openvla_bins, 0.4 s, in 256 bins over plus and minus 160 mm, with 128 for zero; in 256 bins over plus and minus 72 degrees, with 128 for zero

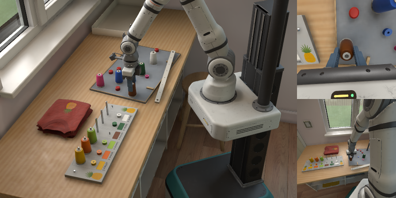R -78 -59 1952, 2 79 61, 28 -59 76, 34. Base. Camera 1176, -2 -80 -60

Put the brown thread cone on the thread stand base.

127 121 121 127 128 128 64 128 128 128
